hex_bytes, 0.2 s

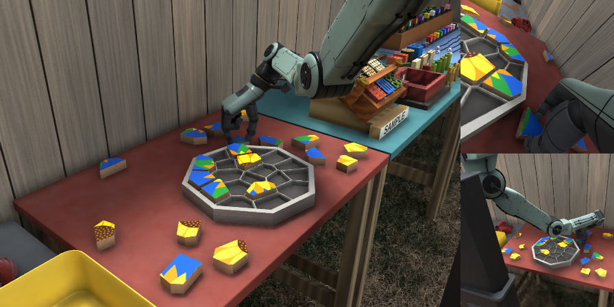R 25 575 1183, 0 100 0, -97 0 -26, 20, tips 19 27 149, 20 80 151, 8 52 90, -13 48 79. Base. Camera 606, 0 47 88, 100 0 0

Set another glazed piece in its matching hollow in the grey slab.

800800800800800800F6B80684A7EA8027BD7DF8018007DE8008007E5800800800
